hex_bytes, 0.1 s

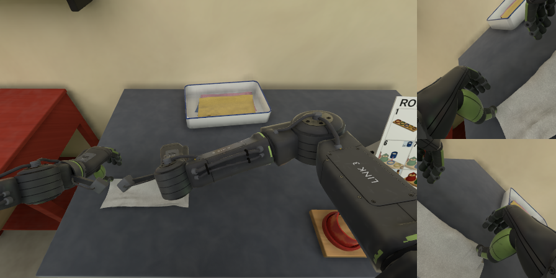R -112 515 315, -4 98 18, -21 -19 96, 38, tips 15 22 124, 21 74 125, 4 75 125, -13 75 122, -28 77 109. L -294 520 307, 2 99 17, -16 17 -97, 37, tips 15 -21 124, 21 -73 125, 4 -74 126, -13 -75 121, -27 -77 109. Base. Head 0 50. Camera 569, 0 77 64, 100 0 0

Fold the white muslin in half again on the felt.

8017EB8627EA80680197080080080080080080080080080080080080080080080080581085081B8087FD956800800800800800800800800800800800800800800800800800800800800
